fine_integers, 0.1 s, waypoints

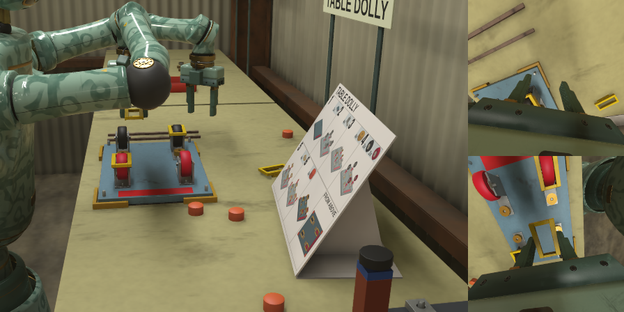R 405 22 153, -1 0 -100, -100 1 1, 42. L 590 183 111, -1 0 -100, 81 -59 -1, 57. Base. Camera 394 -1287 495, 18 93 -33, 98 -19 2
40542,2217,15297,22090,-22266,-44,4221,58988,18280,11149,-27968,-14284,158,5720,0,0,0

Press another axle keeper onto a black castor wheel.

39889,4560,14682,22132,-22299,-87,3233,59708,18948,9868,-28473,-13253,-36,5720,37,-66,-4
